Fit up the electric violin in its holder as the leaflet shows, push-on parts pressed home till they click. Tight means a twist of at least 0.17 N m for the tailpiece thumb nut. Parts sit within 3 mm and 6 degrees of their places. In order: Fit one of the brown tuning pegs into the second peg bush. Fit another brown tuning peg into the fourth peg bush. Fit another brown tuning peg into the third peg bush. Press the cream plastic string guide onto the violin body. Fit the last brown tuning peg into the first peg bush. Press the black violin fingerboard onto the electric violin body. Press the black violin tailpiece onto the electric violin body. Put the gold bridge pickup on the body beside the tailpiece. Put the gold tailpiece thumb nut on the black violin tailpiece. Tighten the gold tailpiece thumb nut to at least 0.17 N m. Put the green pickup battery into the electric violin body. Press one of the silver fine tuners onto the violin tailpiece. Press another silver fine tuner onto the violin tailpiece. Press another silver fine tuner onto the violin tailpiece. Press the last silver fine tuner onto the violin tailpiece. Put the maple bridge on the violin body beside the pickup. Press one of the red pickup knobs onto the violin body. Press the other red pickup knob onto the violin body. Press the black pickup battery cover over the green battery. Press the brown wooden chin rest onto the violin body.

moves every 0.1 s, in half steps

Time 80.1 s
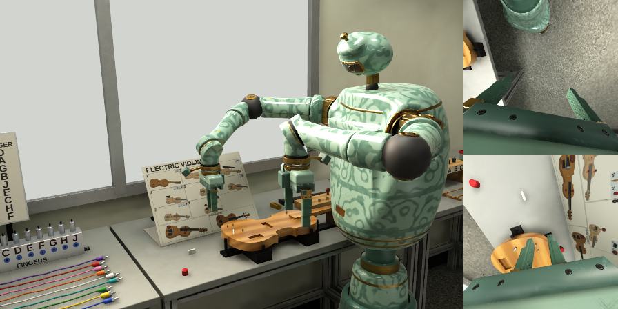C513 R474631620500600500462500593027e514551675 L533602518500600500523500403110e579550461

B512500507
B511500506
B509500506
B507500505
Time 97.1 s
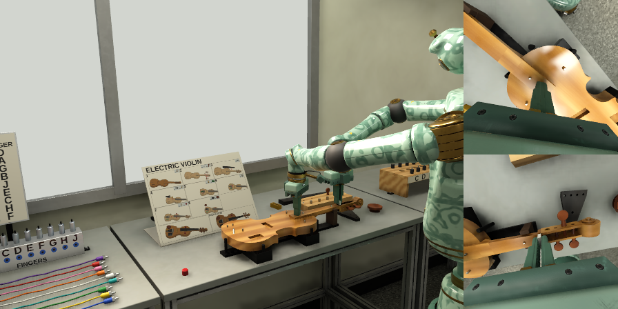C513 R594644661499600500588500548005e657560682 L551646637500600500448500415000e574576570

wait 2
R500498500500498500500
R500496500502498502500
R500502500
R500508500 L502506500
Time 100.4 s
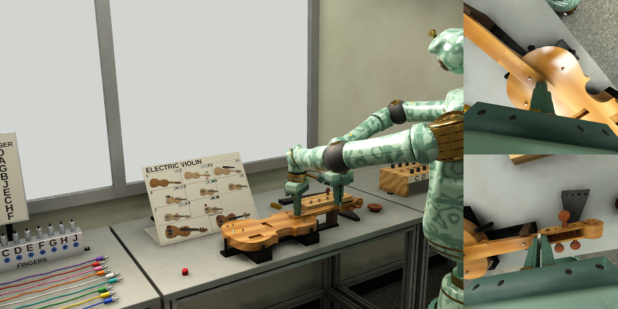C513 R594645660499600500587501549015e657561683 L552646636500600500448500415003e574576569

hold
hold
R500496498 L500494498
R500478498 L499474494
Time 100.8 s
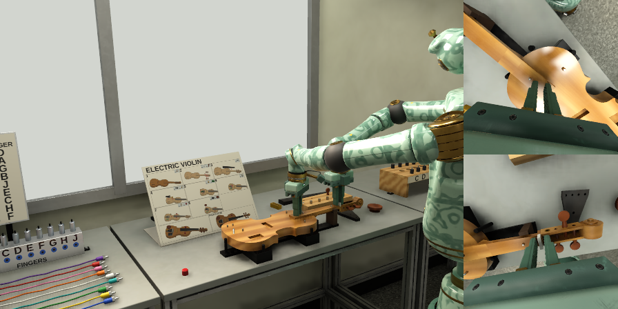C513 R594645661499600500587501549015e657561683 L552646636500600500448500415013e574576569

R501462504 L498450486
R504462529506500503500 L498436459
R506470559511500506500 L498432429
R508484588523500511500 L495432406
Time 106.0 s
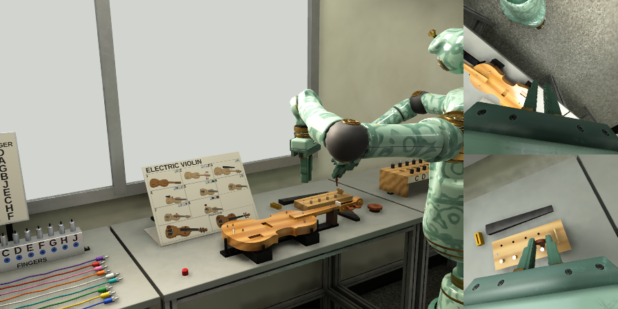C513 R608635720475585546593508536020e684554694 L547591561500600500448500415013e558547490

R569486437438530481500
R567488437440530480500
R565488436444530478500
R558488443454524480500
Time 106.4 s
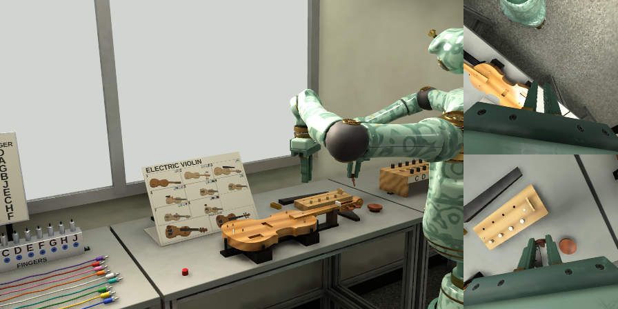C513 R622632707494599511599505513020e692551695 L547591561500600500448500415013e558547490

R545488456468516483500
R526492475483510492500
R509498491
hold
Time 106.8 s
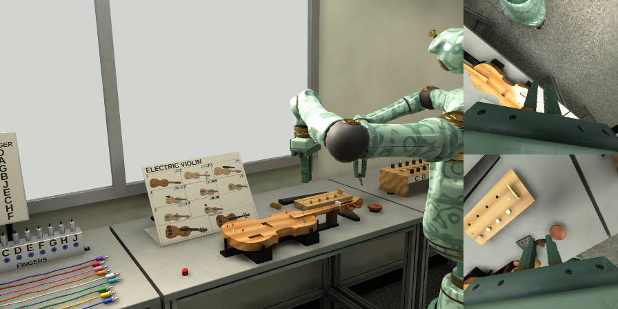C513 R627631702499600501600501507020e694550695 L547591561500600500448500415013e558547490

hold
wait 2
B501500502
B504499507
B508499515
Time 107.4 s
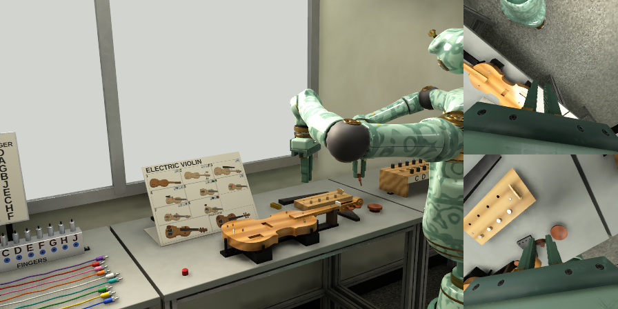C513 R625631702499600501600501508020e693550696 L547591560500600500449500414013e558547489

B512498523
B516498530
B520498536
B522497541
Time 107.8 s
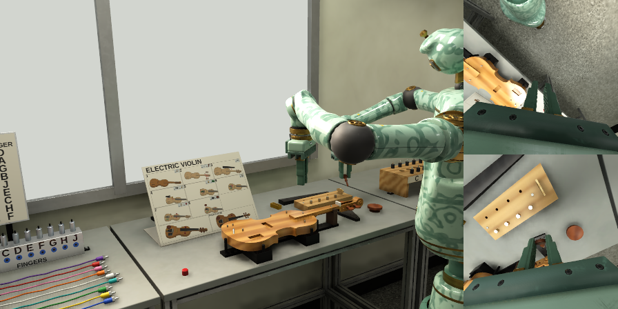C513 R608631702499600501599501516020e676550701 L542591554500600500456500410013e559547484

B524497546
B526497548
B527497549
B526497548
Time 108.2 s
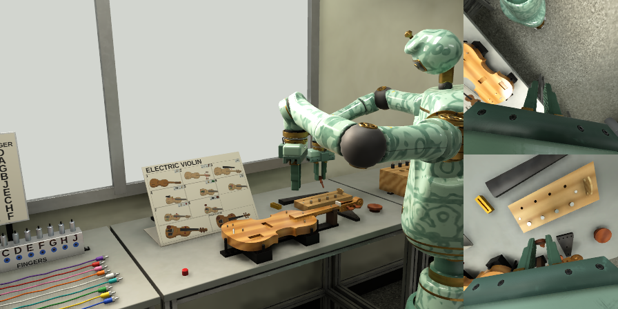C513 R581631698499600501595501530020e648550707 L536591542500600500469500405013e563547475

B525497547
B523497543
B521497539
B518498533
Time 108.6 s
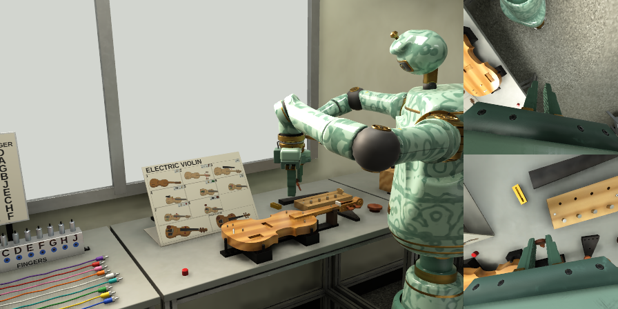C513 R556631691499600500591500542020e621550709 L532591531500600500482500402013e568547468

B514498526
B510499519
B505499511
hold
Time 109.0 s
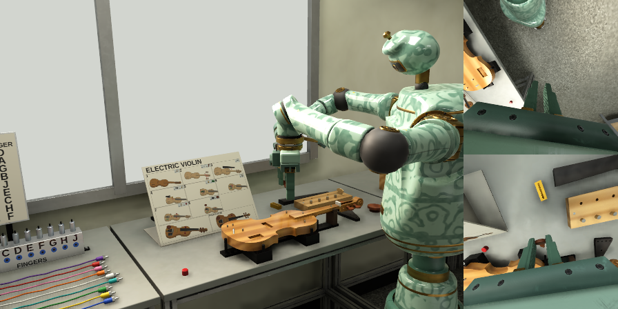C513 R545631687499600500588500548020e609550708 L531591525500600500488500401013e570547465

hold
hold
hold
R514490498496500497500
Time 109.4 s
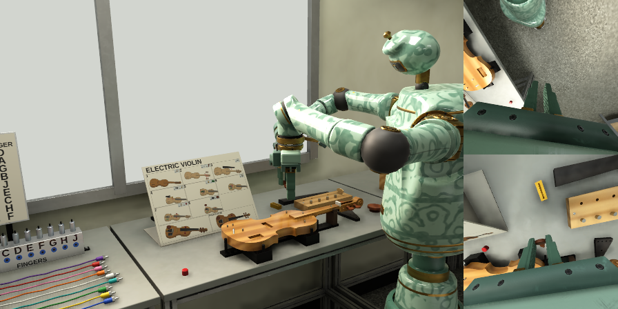C513 R545631687499600500588501548020e609550708 L531591525500600500488500401013e570547465

R537484495491500495500
R570504490476500487500
R597530483461500478500
R610544481448500471500
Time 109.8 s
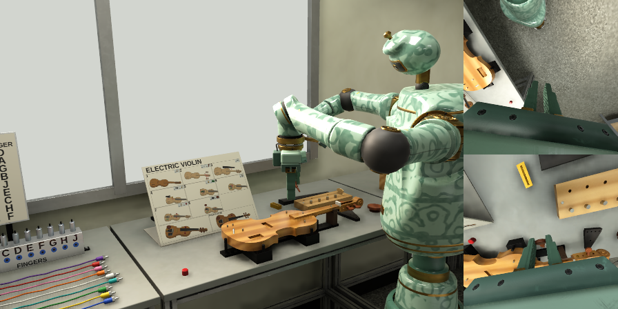C513 R558633685508598484588501548020e619552713 L531591525500600500488500401013e570547465

R610546479442502468500
R606544478444502468500
R600542479450500471500
R581540481461500478500
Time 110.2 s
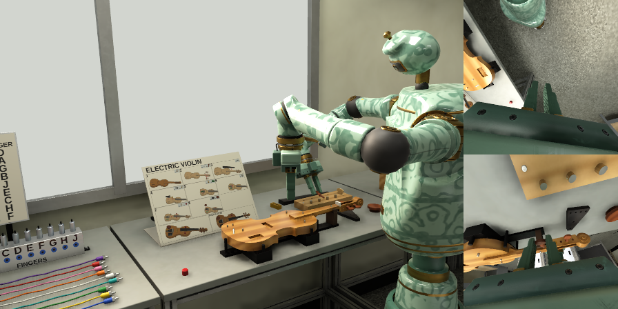C513 R581642681528580448588500548020e626561715 L531591525500600500488500401013e570547465

R563538484472500484500
R536530485485500492500
R516522488
R505514493
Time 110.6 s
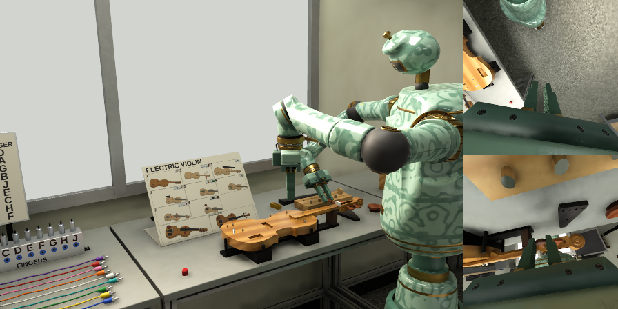C513 R589649678534570438588500548020e627565715 L531591525500600500488500401013e570547465

R503508496
R502502498
hold
hold
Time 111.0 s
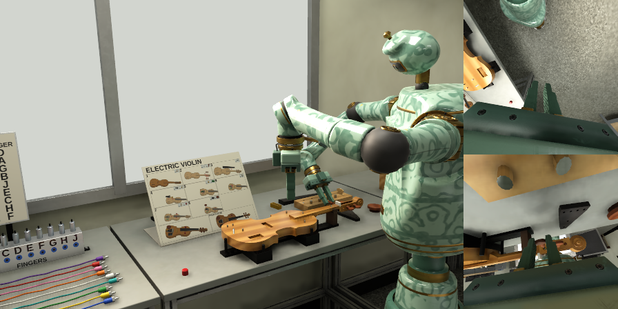C513 R590650677534571438588500548020e627566715 L531591525500600500488500401013e570547465

hold
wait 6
R498500498
hold
R500500500
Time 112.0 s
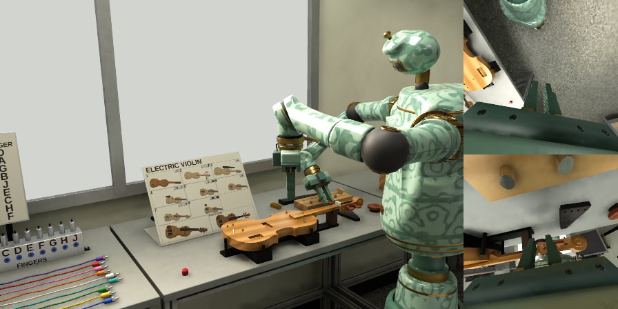C513 R589650677534571438588500548020e627566715 L531591525500600500488500401013e570547465

hold
R502498500
R503498496500502500500
R503498494
R505498497
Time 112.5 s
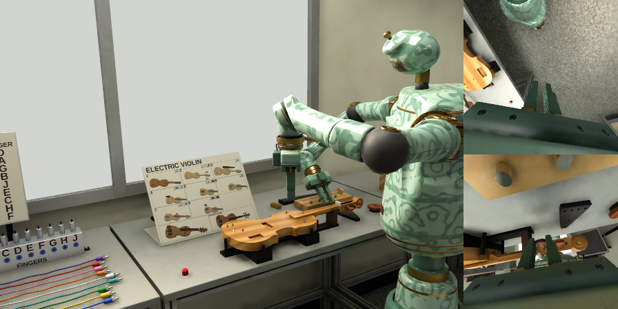C513 R590650676533571438588500547020e627566715 L531591525500600500488500401013e570547465

R505498497500502500500
R505498495
R505500491
R505500491
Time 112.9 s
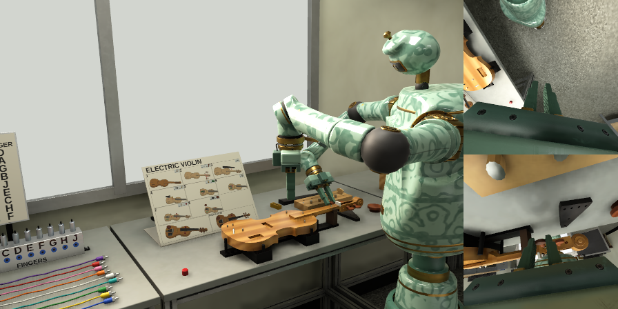C513 R591650675533571437589500546020e628566715 L531591525500600500488500401013e570547465

R505498491
R506498489
R506500489
R506500489e500496500
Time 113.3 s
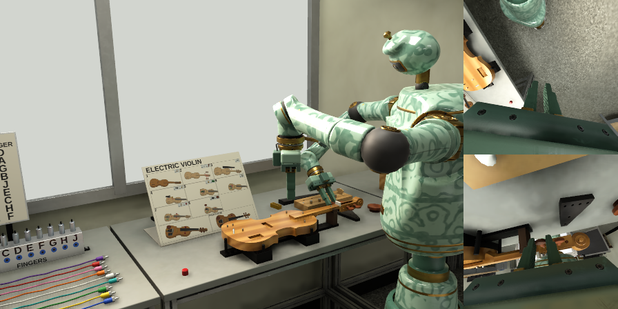C513 R592650673533571437589500546020e629565715 L531591525500600500488500401013e570547465

R506498489e500496500
R506498487e502498500
R508498485e504500503
R508498485e502498502
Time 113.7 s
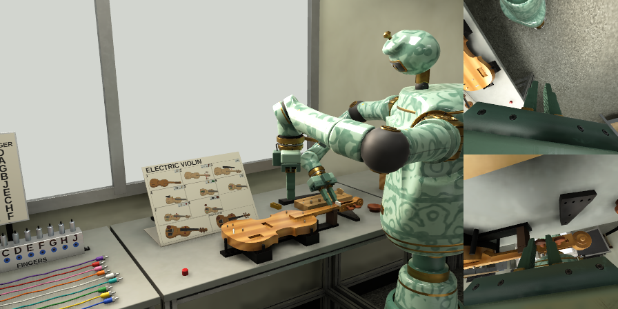C513 R593650671533571438589500546020e629565716 L531591525500600500488500401013e570547465

R506498487
R506498485498500500500
R508498483
R511498479
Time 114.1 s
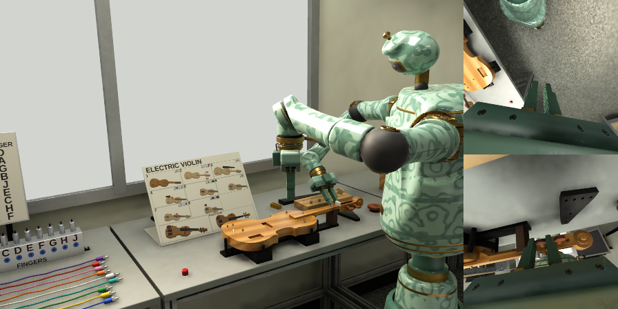C513 R594650669533571438588500547020e630564716 L531591526500600500488500401013e570547465

R511500481
R508500485
hold
R506500489
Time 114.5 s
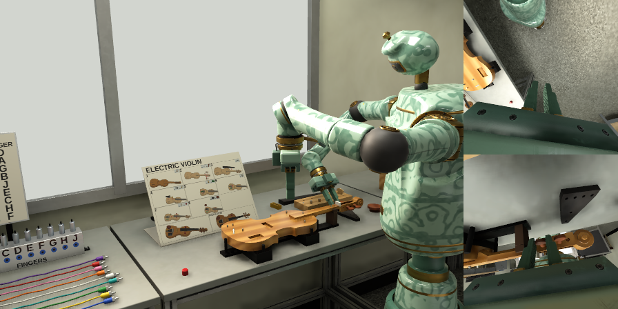C513 R594650669532571438588500547020e630564716 L531591526500600500488500401013e570547465

R503500492
R501500496
hold
hold
R500498502
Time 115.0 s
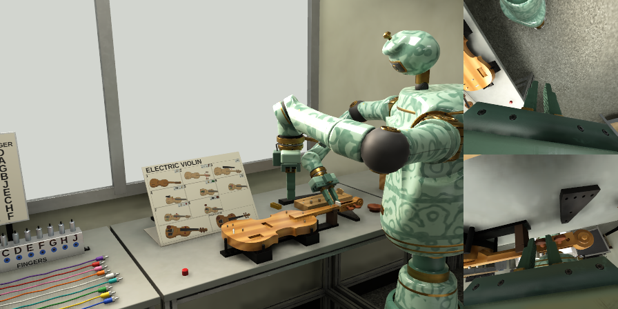C513 R594650669533571438588500547020e630564716 L531591525500600500488500401013e570547465

R499498508498500498500
R497498508
R499498504
hold
hold
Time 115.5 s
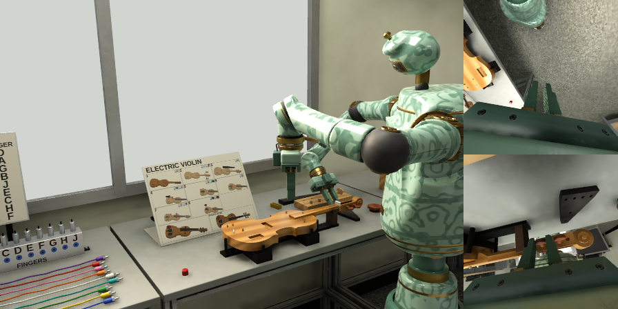C513 R594650669534570437588500547020e629565716 L531591525500600500488500401013e570547465

hold
R503498496
R508498489
R508498489
hold
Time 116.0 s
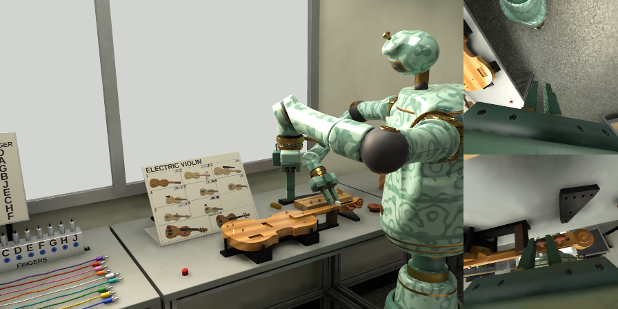C513 R594650669533571438588500547020e630564716 L531591526500600500488500401013e570547465

R505498497
R502498498
hold
R502498498498500500510
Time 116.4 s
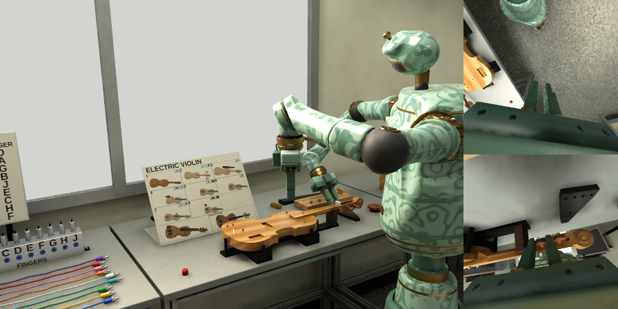C513 R594650669533571438588500547020e630565716 L531591525500600500488500401013e570547465

R502498498498500500507
hold
hold
R499498504
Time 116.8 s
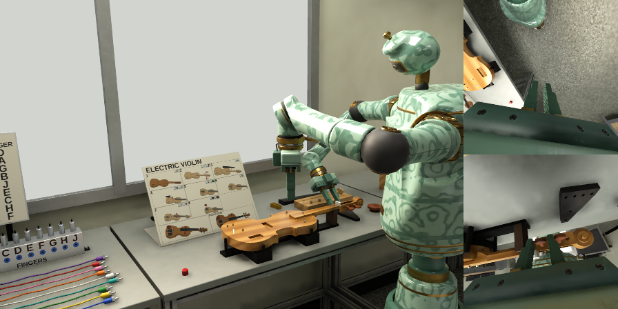C513 R594650669533570437588500547027e630565716 L531591525500600500488500401013e570547465

R494486515
R486474530500498500500
R475474547501490510500
R465482562503478525500
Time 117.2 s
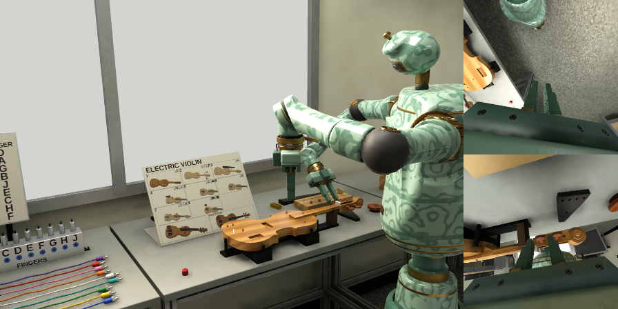C513 R592646673534570437588501548027e630563716 L531591525500600500488500401013e570547465

R462494571505466535500
R462502573506458541527
R462508569508452544500
R462508567510450544500
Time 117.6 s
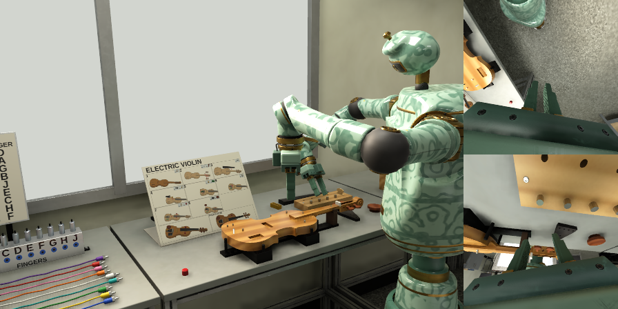C513 R583646690527582450566522572055e629561716 L531591525500600500488500401013e570547465

R465508566513448540500
R467508562515448538500
R467508562515446536500
R467506564516446532500
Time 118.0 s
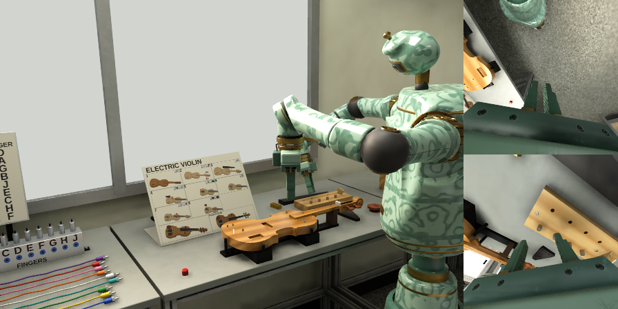C513 R576647704518593468525528593054e628560716 L531591525500600500488500401013e570547465

R465506564518444529500
R465508566518444527500e488492496
R464508570519442525500
R462508571521444521500
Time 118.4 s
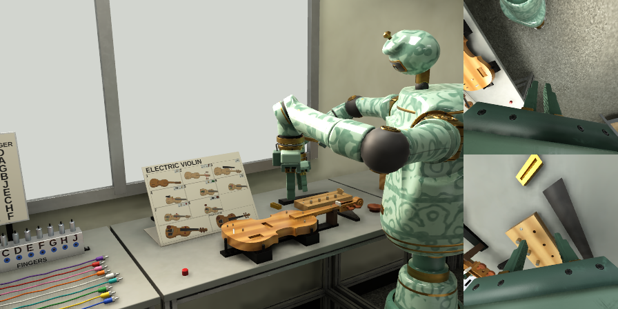C513 R569649716509598483486518597054e626559715 L531591525500600500488500401013e570547465

R464512568520452517500
R470516556516462512500
R483522536511478508500
R494522513504492503500
